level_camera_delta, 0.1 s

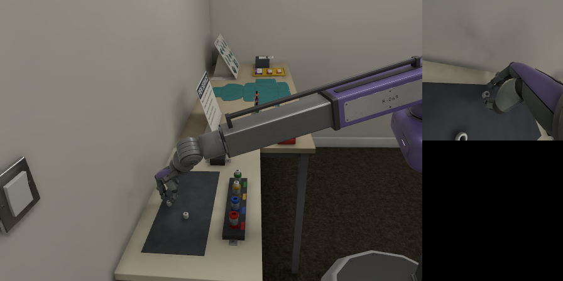R -180 635 845, 0 100 0, -75 0 67, 23, tips 15 29 122, 24 66 123, 7 67 123, -8 31 78, -18 32 70. Base. Camera 671, -3 46 89, 100 6 0

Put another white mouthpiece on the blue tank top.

R500512501500500500492t500505500i500495500m500495500r500500499l501500500 B500500500
